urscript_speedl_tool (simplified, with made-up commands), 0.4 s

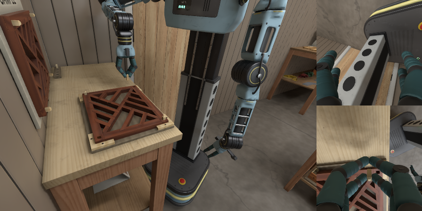R -137 270 720, 2 100 -5, 92 0 38, 0, tips 19 -7 130, 19 7 130, -19 11 131, -19 -11 131. L 378 658 643, 6 80 60, -81 39 -45, 112, tips 19 66 131, 19 -66 131, -19 -66 131, -19 66 131. Base. Camera 1220, 3 52 85, 100 -6 0

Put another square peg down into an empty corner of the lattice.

right: speedl(in_tool([-0.030, 0.026, 0.022, 0.00, 0.01, -0.12]), a=5)
right: rq_move(255)
right: set_thumb([0.000, 0.000, 0.000])
right: set_index([0.000, 0.000, 0.000])
right: set_middle([0.000, 0.000, 0.000])
right: set_ring([0.000, 0.000, 0.000])
left: speedl(in_tool([0.001, 0.000, 0.000, 0.00, 0.00, 0.00]), a=5)
left: rq_move(0)
left: set_thumb([0.000, 0.000, 0.000])
left: set_index([0.000, 0.000, 0.000])
left: set_middle([0.000, 0.000, 0.000])
left: set_ring([0.000, 0.000, 0.000])
set_base([0.000, 0.000, 0.000])
